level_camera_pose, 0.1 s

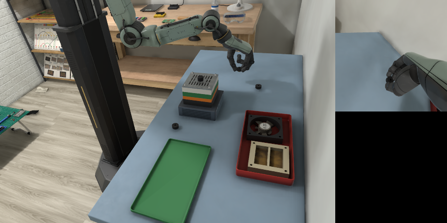R 262 560 1035, 0 100 0, 100 0 -9, 15, tips 19 39 148, 31 74 149, 8 72 149, -13 50 70. Camera 623, -7 60 80, 99 12 0
R565640509500600500600500491015t500500500i500500500m500500500r500500500

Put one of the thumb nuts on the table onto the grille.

R559629500500600501600500507000t501512496i499494498m500496498r500501498
